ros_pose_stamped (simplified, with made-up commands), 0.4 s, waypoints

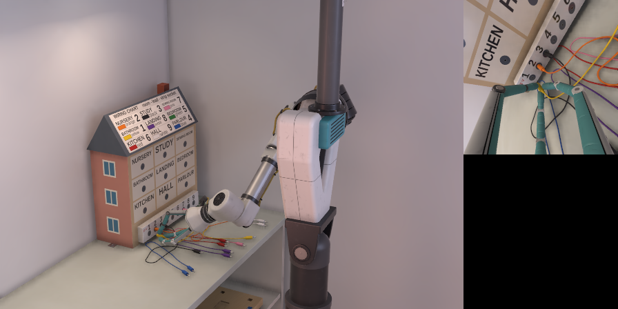R 595 -251 37, 84 -3 -55, -55 2 -84, 9, tips 0 -12 199, 9 5 199, -9 6 199. Base. Camera -472 1439 1011, 41 -85 -33, -90 -43 -1
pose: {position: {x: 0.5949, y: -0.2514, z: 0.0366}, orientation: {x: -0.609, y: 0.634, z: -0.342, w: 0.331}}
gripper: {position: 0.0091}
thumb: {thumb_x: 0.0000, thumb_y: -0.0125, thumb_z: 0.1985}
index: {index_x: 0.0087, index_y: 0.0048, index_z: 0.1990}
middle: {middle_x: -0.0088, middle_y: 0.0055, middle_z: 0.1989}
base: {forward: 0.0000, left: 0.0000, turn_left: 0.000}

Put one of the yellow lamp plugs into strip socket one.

pose: {position: {x: 0.5993, y: -0.2525, z: 0.0370}, orientation: {x: -0.626, y: 0.642, z: -0.318, w: 0.308}}
gripper: {position: 0.0058}
thumb: {thumb_x: 0.0000, thumb_y: -0.0043, thumb_z: 0.1954}
index: {index_x: -0.0123, index_y: -0.0013, index_z: 0.1900}
middle: {middle_x: 0.0112, middle_y: -0.0015, middle_z: 0.1909}
base: {forward: -0.0002, left: -0.0001, turn_left: 0.000}
